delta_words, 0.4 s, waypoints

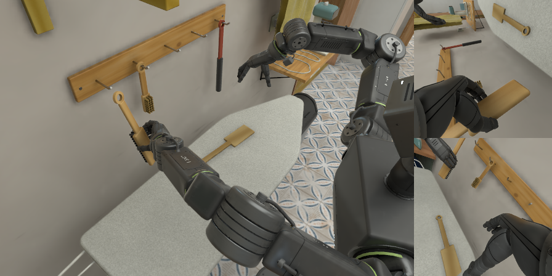R 175 558 814, 0 100 0, -96 0 27, 81, tips 13 -10 103, 18 89 104, 3 90 105, -11 90 102, -24 88 86. L -164 619 587, -77 55 33, -39 0 -92, 38, tips 14 -8 105, 17 -59 105, 4 -59 105, -11 -59 102, -23 -57 92. Camera 1744, 2 72 70, 100 -3 0

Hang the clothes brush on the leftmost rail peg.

R right 0 L left 6 up 4 away 6 tipnear 2 cw 3 tipleft 2 close 15t499471494i500516496m500509497r500501500l501502500
